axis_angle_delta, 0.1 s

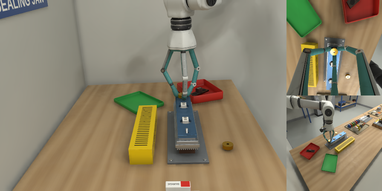R 514 -313 79, 0 0 -100, -93 38 0, 22, tips 0 -18 199, 15 8 199, -15 10 199. Base. Camera 508 583 429, 13 -92 -36, -99 -12 -7

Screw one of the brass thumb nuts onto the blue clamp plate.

position: 0.0 -0.1 0.1; rotation: 0.00 0.00 -1.00 35.7; gripper: 0.7; thumb: 0.0 1.2 -0.3; index: -1.3 -0.7 -0.5; middle: 1.3 -0.9 -0.5
